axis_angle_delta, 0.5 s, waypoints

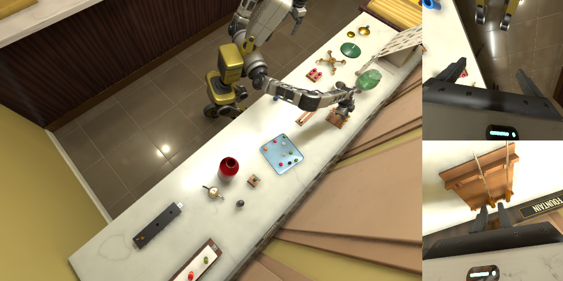R 516 -509 873, 42 -34 -84, 82 53 20, 23. L 278 27 1124, 0 0 -100, 0 100 0, 110. Base. Camera -474 -834 1905, 14 35 -92, 96 -29 4

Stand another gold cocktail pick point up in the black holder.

right position: 0.3 0.2 -2.9
left position: 0.0 0.0 0.0
base: 0.0 0.0 0.0
